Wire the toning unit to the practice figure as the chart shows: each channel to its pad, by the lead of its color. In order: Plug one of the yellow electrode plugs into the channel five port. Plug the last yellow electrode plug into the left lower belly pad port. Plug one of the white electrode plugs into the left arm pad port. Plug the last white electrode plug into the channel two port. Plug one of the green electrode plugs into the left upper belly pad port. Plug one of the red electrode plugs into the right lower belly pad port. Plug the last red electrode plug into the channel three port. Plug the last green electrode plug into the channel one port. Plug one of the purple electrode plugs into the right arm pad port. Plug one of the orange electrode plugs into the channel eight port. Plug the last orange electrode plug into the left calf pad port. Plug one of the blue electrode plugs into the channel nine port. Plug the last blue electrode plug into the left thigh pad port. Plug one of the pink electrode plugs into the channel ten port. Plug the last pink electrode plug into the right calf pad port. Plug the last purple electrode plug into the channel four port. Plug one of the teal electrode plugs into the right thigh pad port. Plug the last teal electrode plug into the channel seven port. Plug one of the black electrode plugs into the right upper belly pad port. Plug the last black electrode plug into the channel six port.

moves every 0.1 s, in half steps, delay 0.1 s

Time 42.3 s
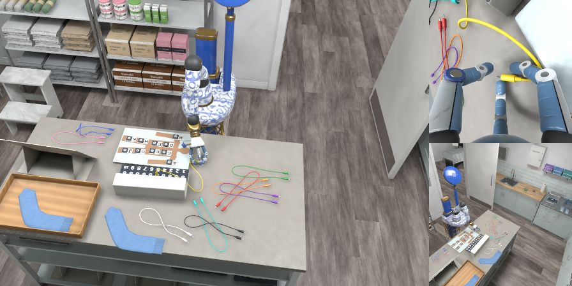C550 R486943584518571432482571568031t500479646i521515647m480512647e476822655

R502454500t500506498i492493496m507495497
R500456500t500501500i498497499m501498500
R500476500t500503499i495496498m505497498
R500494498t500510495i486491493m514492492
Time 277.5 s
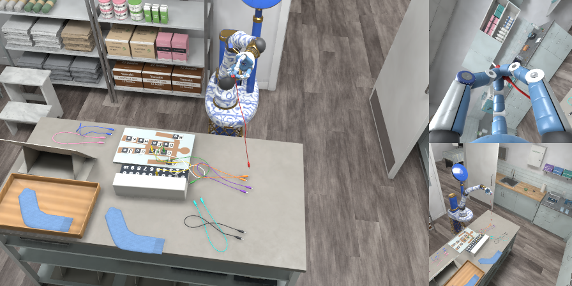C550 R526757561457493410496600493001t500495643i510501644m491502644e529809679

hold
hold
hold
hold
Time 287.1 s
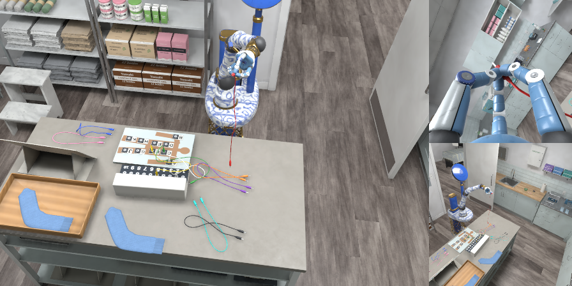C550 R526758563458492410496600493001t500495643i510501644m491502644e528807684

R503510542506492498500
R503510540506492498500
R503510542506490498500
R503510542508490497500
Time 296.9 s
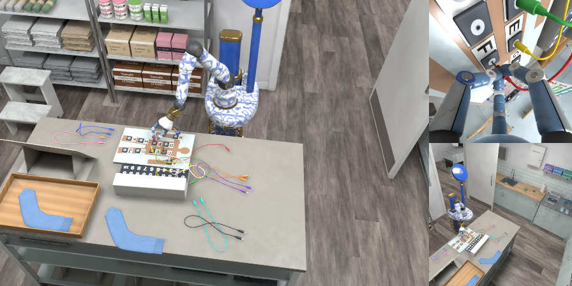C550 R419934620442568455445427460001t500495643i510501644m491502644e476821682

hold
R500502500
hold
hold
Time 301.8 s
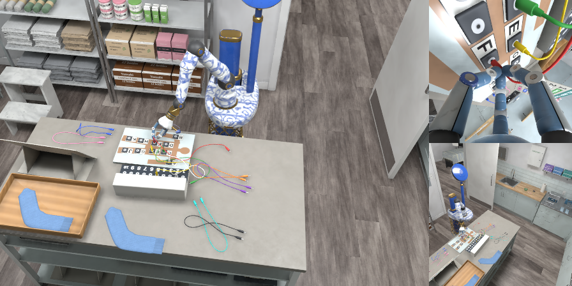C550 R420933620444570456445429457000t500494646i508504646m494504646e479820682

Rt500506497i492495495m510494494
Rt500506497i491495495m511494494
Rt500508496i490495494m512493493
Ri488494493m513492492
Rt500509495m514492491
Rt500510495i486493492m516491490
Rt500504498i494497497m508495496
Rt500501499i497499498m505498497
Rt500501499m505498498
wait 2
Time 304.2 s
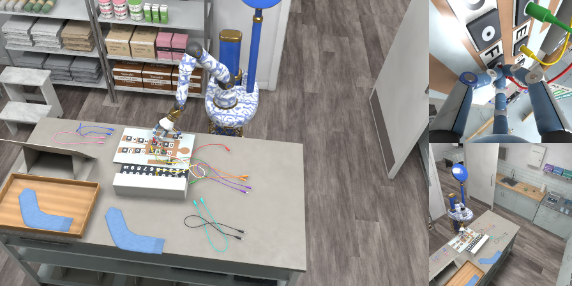C550 R420937620444570456445429457001t500495645i510505647m492505648e476822681

Rt500501500m507496496
Rt500501500
R500498500t500498500i497499498m504498497
R500492500t500497500i497500499m502499498
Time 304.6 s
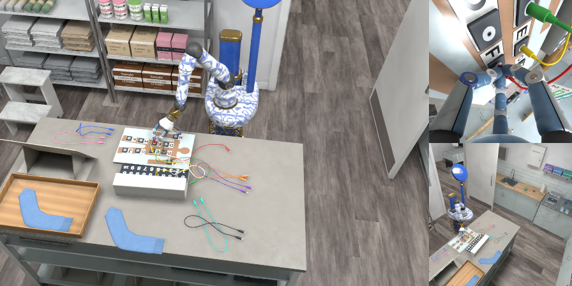C550 R420937620444570456444429457002t500494646i510505647m492505648e476822681

R500484500t500490501i503503500m495503499
R500480500t500487501i508506500m490506499
R500476500i508506500m490506500
R498472498i505503500m494503500
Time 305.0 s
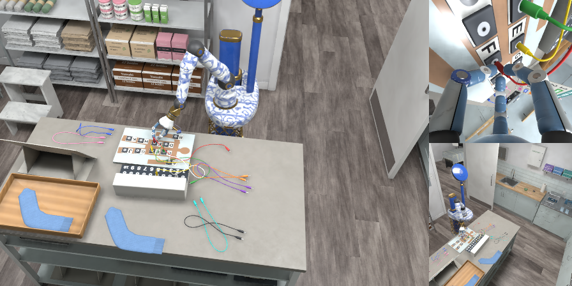C550 R420933620444570456445429457020t500482647i516509647m484509646e479819682

R500470500m498501500
R500470500
R500480500
hold
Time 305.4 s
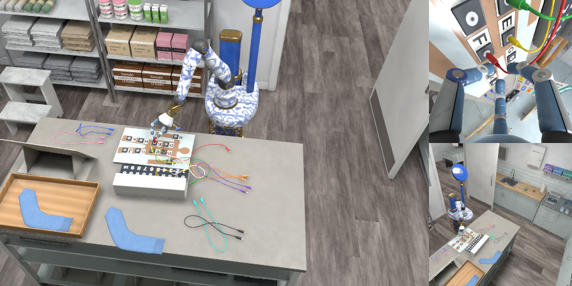C550 R420927620444570456444429457024t500480647i517510647m482510646e484816683

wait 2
R500498500t500501500i499499500m502499500
Rt500504498i494497497m505498498
R498504498t500501500i499499500m501500500
R496512496t500505498i494497497m505497497
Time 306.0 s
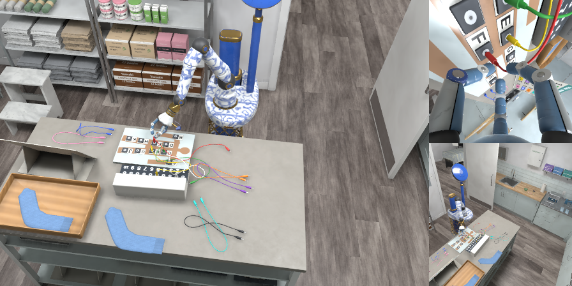C550 R420927620444570456445429457018t500482646i515508645m485509645e484816683

R496516496t500509496i489494494m511494494
R496516496t500498501i502501501m498501501
R496516496
R498516498t500494503m493504504
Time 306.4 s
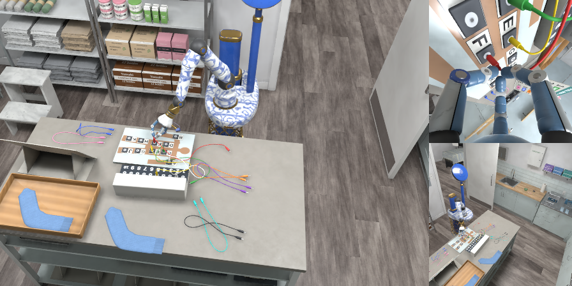C550 R419930619444570456445429457011t500485645i511506644m489507644e481819682

R500510498
R500502500
hold
Rt500503500i498499500m502499500
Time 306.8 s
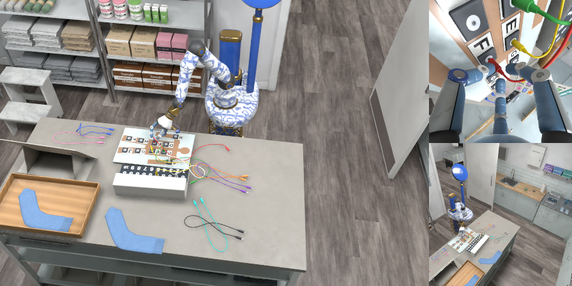C550 R419932619444570456445429457020t500481647i516509646m484509646e480819681

Rt500505500i496498500m504498500
Rt500505500
Rt500505500i496498500m504498500
Rt500505500i496498500m504497500
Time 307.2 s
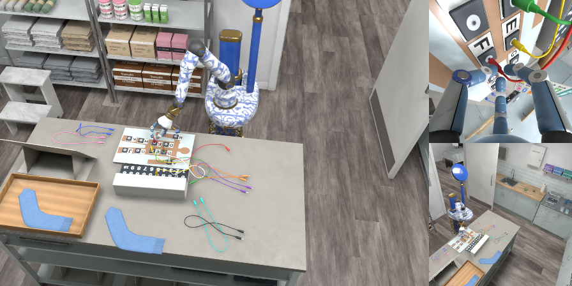C550 R419932619444570456445429457011t500487647i512507646m488507646e480819681

Rt500505500i496498500m504497500
Rt500506500i496498500m504497500
Rt500501500i496497500m504498500
Rt500502499i499499499m501499499
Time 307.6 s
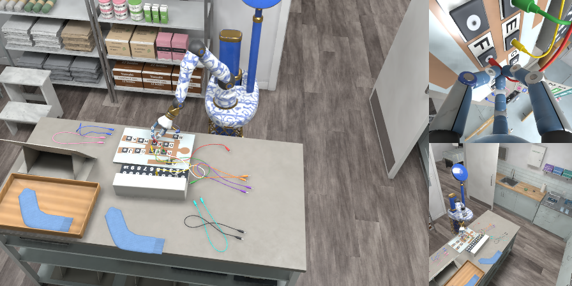C550 R419932619444570456445429457003t500492647i509505647m491505647e480819681

Rt500507496i491495495m509495495
hold
Ri492496496m508496496
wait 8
R500506498
R500510498
R500512500
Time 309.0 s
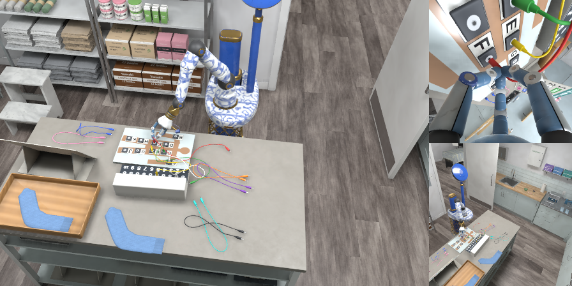C550 R419932619444570456445429457000t500494646i508505646m493505646e479820681

R500514500
R502512500t500505498
R502514502t500506498i493495496m508495496
R502518502t500505498i494495496m507494496
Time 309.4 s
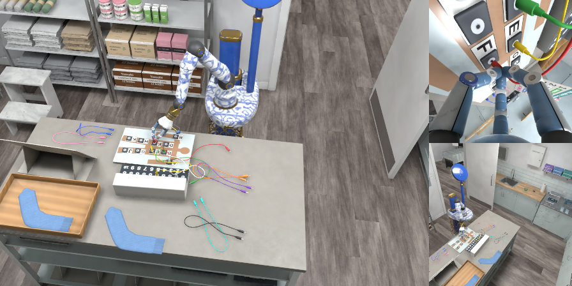C550 R420934620443570456445428457000t500495646i507506647m493506647e478820681

R502520500t500504498i493494496
R500522500
R500522502e482512501
Rm508491495
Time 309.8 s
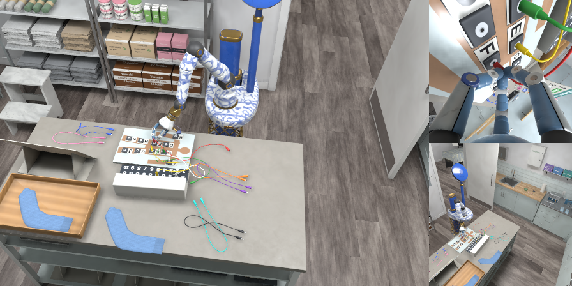C550 R420935620443569456446428457002t500497645i508509647m492509647e476821681

hold
Rt500500499i494494497m507495497
R500502500t500501500i494496497
hold
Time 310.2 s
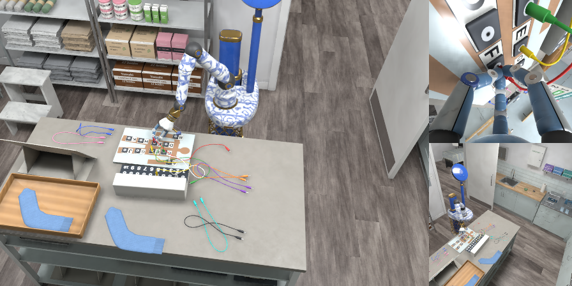C550 R420937620444570456445429457001t500496645i509505647m491505648e475822681

hold
R500498498t500498499i497498497m503498497
R500494498t500497500i497499498m503499498
R498486498t500490501i503503500m496503499
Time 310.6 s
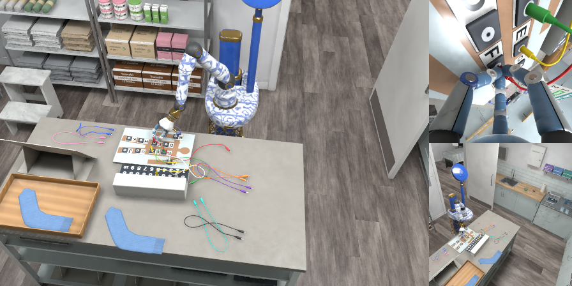C550 R420937620444570456444429457002t500493646i509504647m490504647e476822681

R498480500t500487501i509506500m492506499
R500476500i510507500m490507500
R500472500t500494500i507504500m494505500
R500468500i502501500m498502500
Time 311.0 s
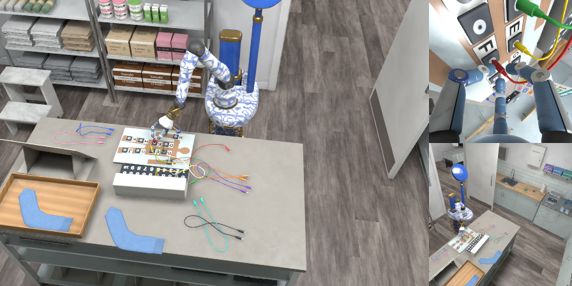C550 R420931620444570456445429457024t500481647i518510647m482510646e480819682

R500468500
R500482500m501499500
Ri499500500
hold
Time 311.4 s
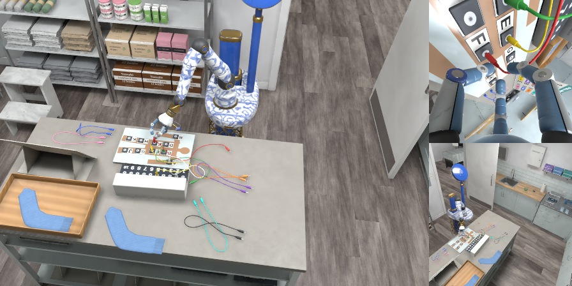C550 R420927620444570456444429457024t500480647i518510647m483510646e484816683

hold
R500498500t500502500i498499500m501499500
R498498498t500505498i494497498m505497498
R498504498t500501500i499499500m501499500
R498512498
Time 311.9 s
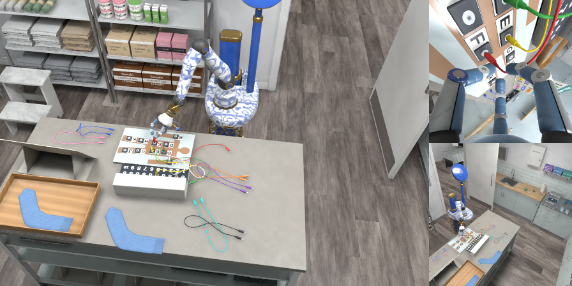C550 R420927620444570456445429457018t500483646i514509646m485508646e484816683

R496516496
R496516496
R496516496
R496514498
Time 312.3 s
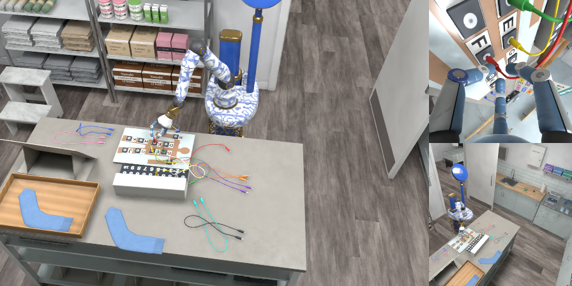C550 R419931619444570456444429457020t500482647i516509646m484509646e480819682

R498508498
hold
hold
Rt500503500i498499500m502499500
Rt500505500i496498500m504498500
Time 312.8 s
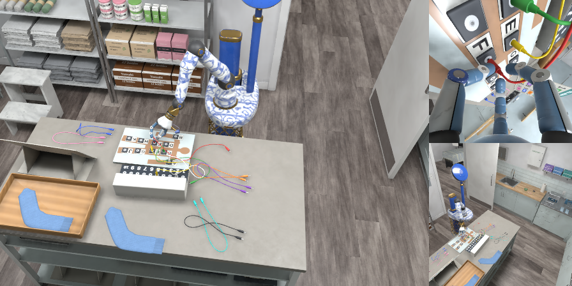C550 R419932619444570456445429457019t500482647i516509646m485509646e479820681

Rt500505500
Rt500505500i496498500m504498500
Rt500505500i496498500m504498500
Rt500501500i496498500m504498500
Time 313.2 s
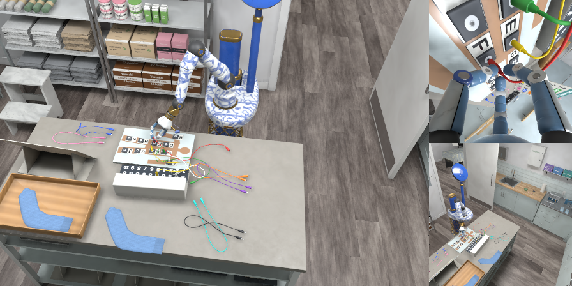C550 R419932619444570456444429457009t500488647i511506647m489506646e479820681

Rt500499499i496497500m504498500
Ri496497500m500500499
Rt500508496i492496495m508496495
Rt500509497i491496494m509495495
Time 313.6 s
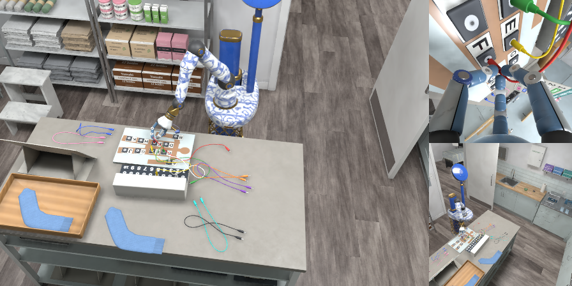C550 R419932619444570456445429457005t500489646i508504647m490505646e479820681

Rt500508497i491496494m510495495
Rt500505499i493497496m508496496
Rt500503499i495498497m506497497
hold
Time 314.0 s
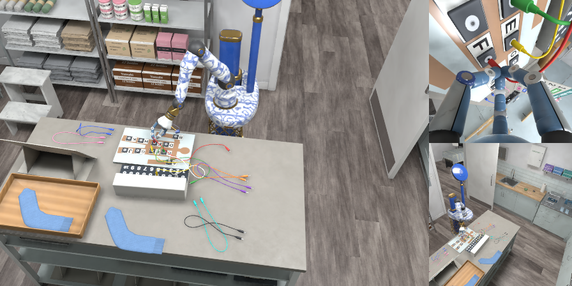C550 R419932619444570456444429457001t500493645i508504646m491504646e479819681

Rm507497497
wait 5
R498504500
R498508502
R500512502
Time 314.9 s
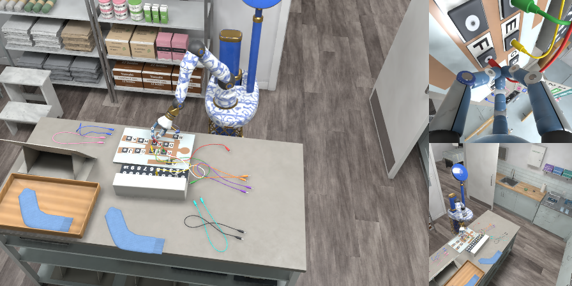C550 R419932619444570456445429457000t500493645i508504646m492504646e479820681

R500514502
R500512502
R502514502500500500500
R502518502t500502499
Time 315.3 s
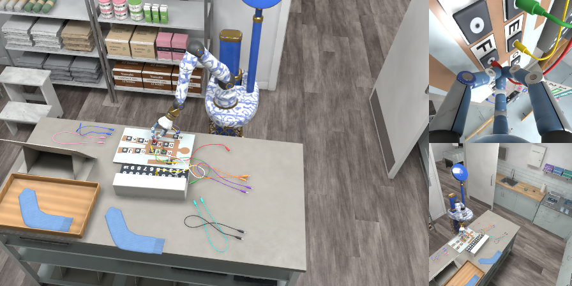C550 R419934620443569456445428457001t500494645i508506646m492506646e477821681

R502520502i494495497
R502520502
hold
hold
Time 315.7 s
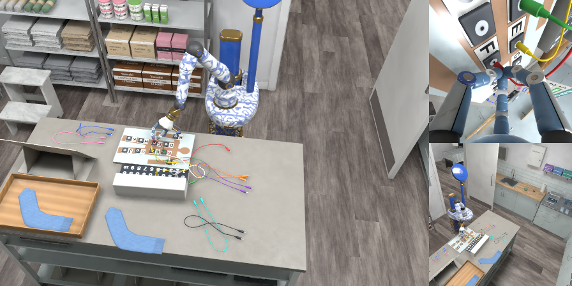C550 R420935620443569456446427458003t500495644i509508647m492509647e476821681

R498502498500500500500m506492496
hold
hold
hold
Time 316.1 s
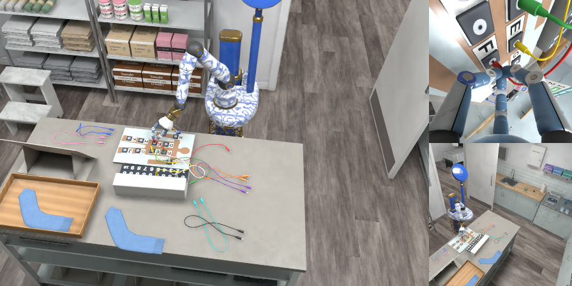C550 R419934620442568455446427458001t500495644i509506646m492506646e477821681

hold
R502510500502500498500t500499501i496497498m503497498
R502512500502500496500
R502516500t500501499i493495496m506494496
R502518500504500496500t500502499
R502520500
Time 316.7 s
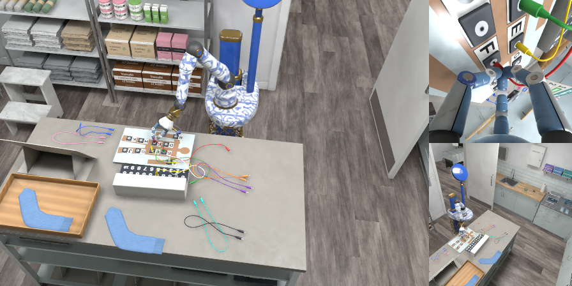C550 R420935620443569456446428458004t500495644i509508647m491509647e477821681

R502522500
R500520500502500496500
Ri491495496m508494496
Rt500499501i495498498m505498498
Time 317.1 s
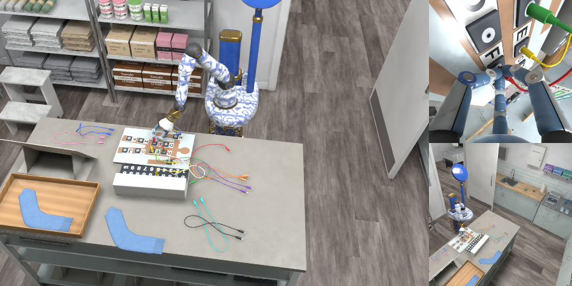C550 R420938620444570456444429457001t500495644i509504647m490504646e475822680

R500502500
hold
Rt500497500i498500498m503500498
Rt500493501i502502499m498502499
R500500500500500498500t500490501i505504500m495504500
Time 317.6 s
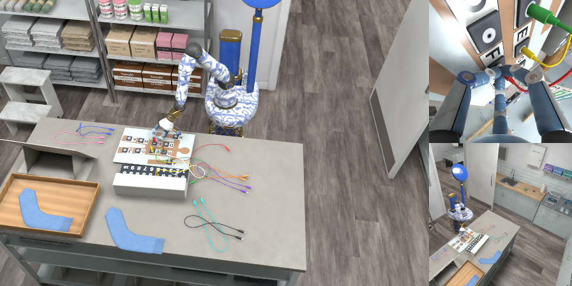C550 R420938620444571456444429457005t500490646i510505646m490505646e475822680

R500498500t500492501i506504501m495504501
R498492498
R496488496t500496501
R496484496
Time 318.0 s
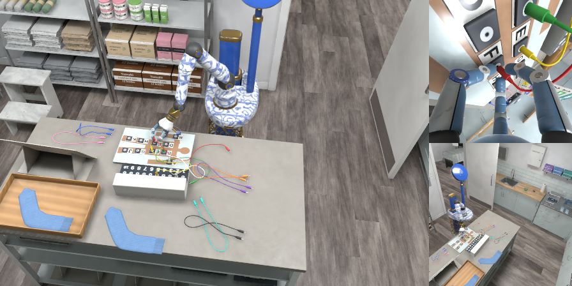C550 R420936620445571456444430457018t500483646i515509647m485508647e476822681

R496484498
R496486498t500501500
R496486498t500501500
R498490498500500502500
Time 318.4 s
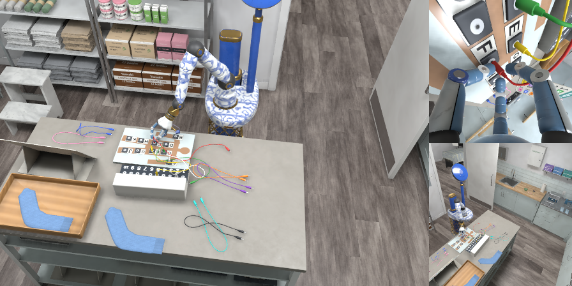C550 R419933619445571456444430457019t500483647i516509647m485508647e479820681

hold
hold
Ri499500500m501500500
Rt500505498i493496497m507496497
Rt500502500i498499500m501499500
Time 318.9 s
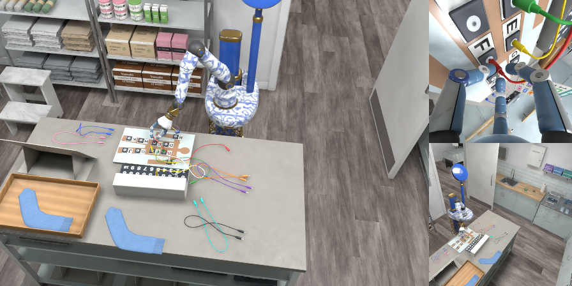C550 R419933619444571456444429457015t500484646i514508646m487508646e479820681

Rt500506497i492495496m507496496
Rt500500501i500500501m500500501
Rt500502501i498499501m502499501
Rt500501502i503502502m496502502
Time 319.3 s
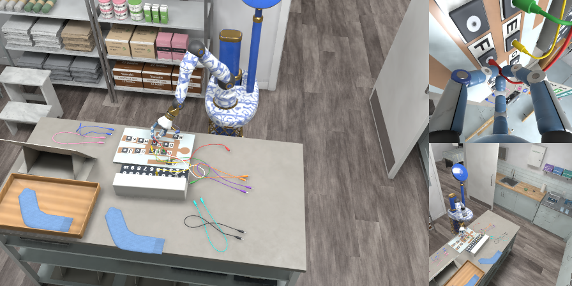C550 R419933619444571456444429457009t500487646i511506646m490506646e479820681

Rt500504501m497502501
Rt500505500
Rt500506497i492495496m508496496
Ri491495496
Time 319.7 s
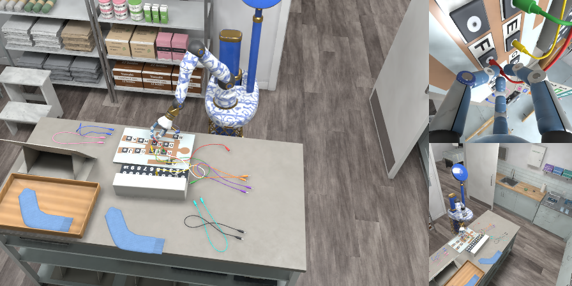C550 R419933619444571456444429457007t500491647i511506646m489507646e479820681

Rt500504497m508495497
hold
hold
hold
Ri495498498
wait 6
R500498498
hold
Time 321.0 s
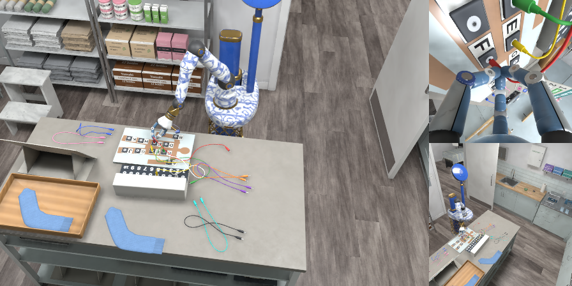C550 R419932619444571456444429457000t500492645i508503645m492504645e479820681

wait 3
Rt500502499i496499498m503499498
Rt500497500i501502500m499502500
Rt500492501i506505501m494504501
Rt500491502i507506502m493505502
Rt500494501i507505502m493505502
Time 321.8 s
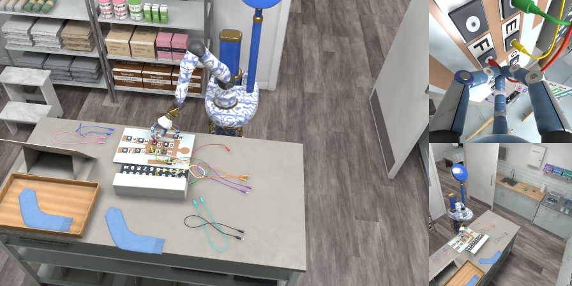C550 R419932619444570456444429457009t500487646i511506645m489506645e479819681

Ri504502501m497502501
Ri501501500
R500498500
R500502502
R502508502
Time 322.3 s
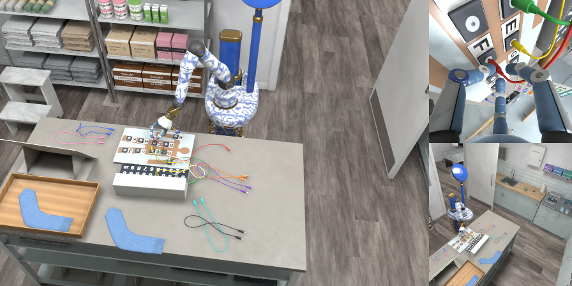C550 R419932619444570456444429457019t500483646i515509647m485509647e479820681

R502512504500500502500
R504514504
R504510502
hold
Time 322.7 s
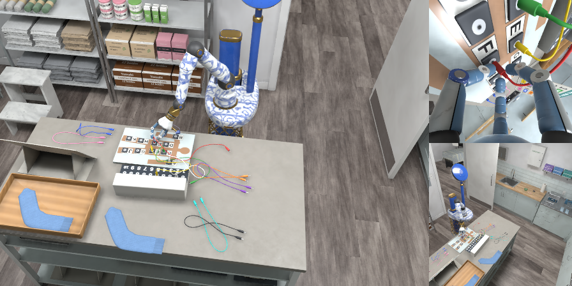C550 R419935620443570456445429457018t500483646i515509647m485509647e477821680

hold
R500500502t500502500i499499500m502499500
Rt500505498i493496497m507496497
R500500500t500501500i499499500m502499500
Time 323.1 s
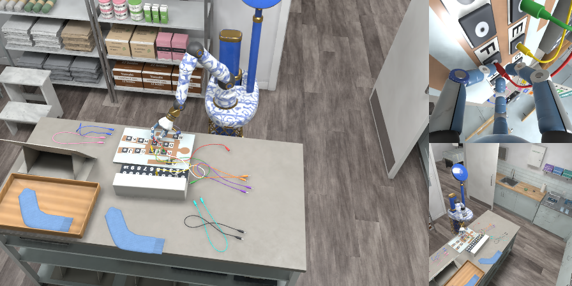C550 R420935620443570456445429457014t500485646i513508646m487507646e477821681

hold
Rt500500501i502501501m498501501
Rt500504500
Rt500504500
Rt500501500i499499500m501500500
